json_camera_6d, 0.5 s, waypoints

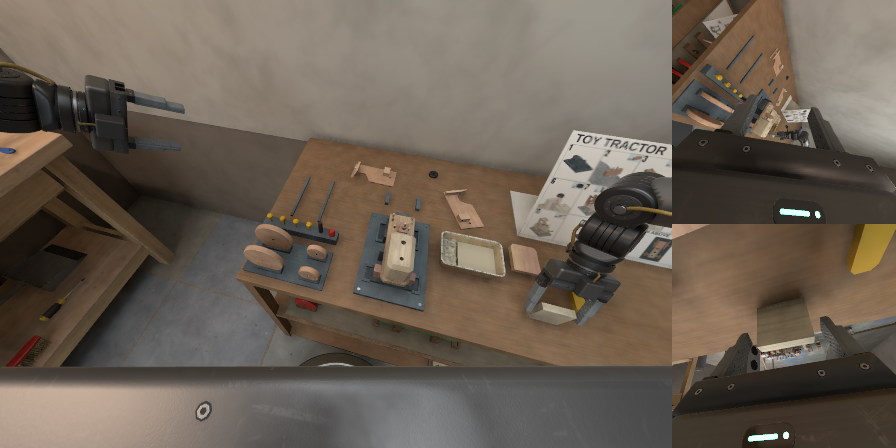R 504 203 569, -15 89 43, 96 24 -16, 96. L -318 -190 486, 75 -6 66, 44 -70 -56, 71. Base. Head 0 55. Camera 1411, 0 -57 -82
{"right": {"position": [0.504, 0.203, 0.569], "rotation": [0.246, -0.391, 0.887, 0.958, 0.236, -0.162], "gripper": 0.096}, "left": {"position": [-0.318, -0.190, 0.486], "rotation": [-0.501, -0.711, 0.494, 0.439, -0.700, -0.563], "gripper": 0.071}, "base": [0.000, 0.000, 0.000], "head": [-0.002, 0.959]}

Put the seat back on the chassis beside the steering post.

{"right": {"position": [0.504, 0.203, 0.569], "rotation": [0.250, -0.388, 0.887, 0.957, 0.240, -0.165], "gripper": 0.056}, "left": {"position": [-0.318, -0.190, 0.486], "rotation": [-0.501, -0.711, 0.494, 0.439, -0.700, -0.563], "gripper": 0.071}, "base": [0.000, 0.000, 0.000], "head": [-0.002, 0.959]}
